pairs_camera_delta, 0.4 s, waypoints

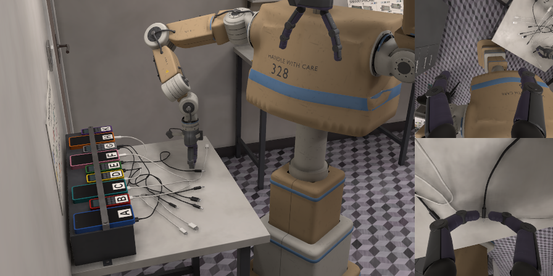R -48 97 1713, 6 90 44, 12 -44 89, 14, tips 0 -15 130, 0 15 131. L 237 -207 1117, 2 90 44, -72 -30 63, 126, tips 0 75 146, 0 -74 147. Base. Camera 870, -2 -90 -44

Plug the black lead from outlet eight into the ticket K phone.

R: position x=-2 y=+25 z=+13 rotation rx=-0.5 ry=+1.2 rz=+0.9 grip=+1 thumb thumb_x=+0 thumb_y=-1 thumb_z=+0 index index_x=+0 index_y=+0 index_z=+0 | L: position x=+0 y=+0 z=+0 rotation rx=+0.0 ry=+0.0 rz=+0.1 | base forward=+0 left=+0 turn_left=+0.1
